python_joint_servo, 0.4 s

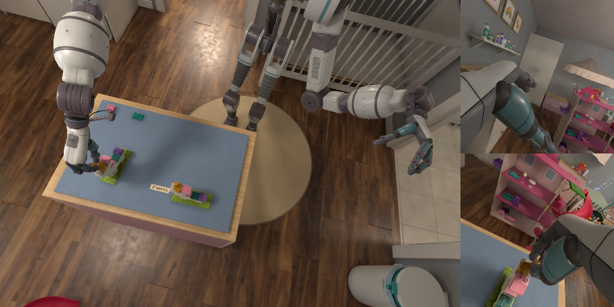R joints 108 41 -107 68 80 -40 28, 943 -299 171, 2 1 -100, 99 14 2, 5, tips 22 42 153, 34 68 154, 9 69 154. L joints 26 15 68 122 65 -80 15, 470 638 322, 79 -43 -43, -60 -69 -41, 119, tips 21 13 152, 30 -130 154, 6 -130 154. Torso joints 521. Base. Camera 1041 195 1022, -40 -8 -91, -43 90 11
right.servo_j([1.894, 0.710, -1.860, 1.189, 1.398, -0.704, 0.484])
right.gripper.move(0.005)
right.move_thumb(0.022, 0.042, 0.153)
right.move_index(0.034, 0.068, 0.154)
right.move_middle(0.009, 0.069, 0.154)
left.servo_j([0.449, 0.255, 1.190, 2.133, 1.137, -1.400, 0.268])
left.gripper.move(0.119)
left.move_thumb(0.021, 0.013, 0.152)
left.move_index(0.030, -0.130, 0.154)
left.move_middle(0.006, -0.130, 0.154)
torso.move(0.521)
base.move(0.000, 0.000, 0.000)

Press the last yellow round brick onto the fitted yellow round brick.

right.servo_j([1.879, 0.707, -1.857, 1.183, 1.397, -0.694, 0.473])
right.gripper.move(0.000)
right.move_thumb(0.021, 0.049, 0.151)
right.move_index(0.033, 0.065, 0.153)
right.move_middle(0.009, 0.064, 0.152)
